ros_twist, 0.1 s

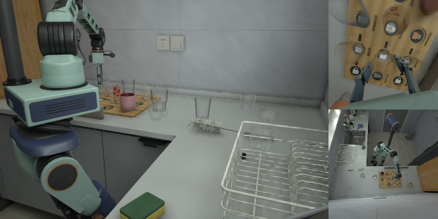R 420 525 105, 0 1 -100, -52 -86 -1, 73. Base. Camera -272 -868 447, 61 73 -31, 76 -65 -1

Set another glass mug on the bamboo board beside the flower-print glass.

twist: {linear: {x: 0.000, y: 0.000, z: -0.075}, angular: {x: 0.00, y: 0.00, z: 0.00}}
gripper: {position: 0.056}
cmd_vel: {linear: {x: 0.000, y: 0.000}, angular: {z: 0.00}}
